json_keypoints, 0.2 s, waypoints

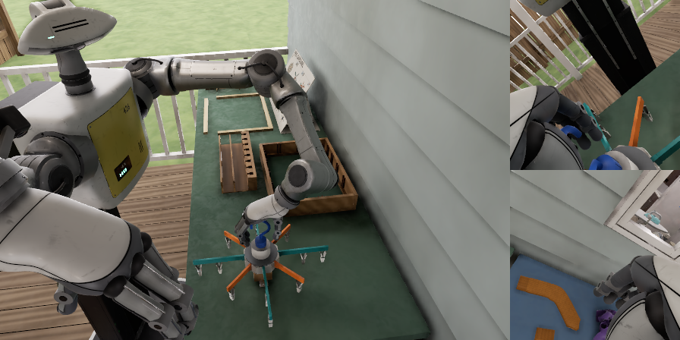R 444 -532 546, 0 0 -100, 100 0 0, 104, tips 9 -10 133, 25 112 135, 7 113 135, -11 113 131. L 494 -72 162, -1 0 -100, 98 19 -1, 60, tips 12 -12 134, 25 -88 136, 6 -87 135, -11 -88 132. Base. Camera 615 -701 852, -16 79 -59, 98 17 -4
{"right": {"points": [444.0, -532.2, 666.3, 381.9, -531.9, 546.5, 505.6, -532.0, 546.2], "thumb": [8.8, -10.0, 133.1], "index": [24.9, 112.3, 134.9], "middle": [6.5, 112.7, 135.3], "ring": [-11.4, 113.1, 131.3]}, "left": {"points": [494.7, -72.0, 281.5, 532.7, -64.2, 161.2, 454.5, -79.4, 161.9], "thumb": [12.2, -11.9, 134.1], "index": [25.0, -87.9, 135.6], "middle": [6.3, -87.5, 135.3], "ring": [-11.3, -88.1, 131.6]}, "base": [0.0, 0.0, 0.000]}

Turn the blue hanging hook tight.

{"right": {"points": [443.7, -531.8, 666.4, 381.6, -531.7, 546.6, 505.3, -531.7, 546.3]}, "left": {"points": [493.9, -72.0, 269.6, 528.3, -65.0, 149.4, 458.1, -78.7, 149.8], "thumb": [13.2, -15.9, 134.0], "index": [24.9, -82.9, 135.6], "middle": [6.3, -82.5, 135.3], "ring": [-11.3, -83.1, 131.6]}, "base": [0.0, 0.1, 0.000]}
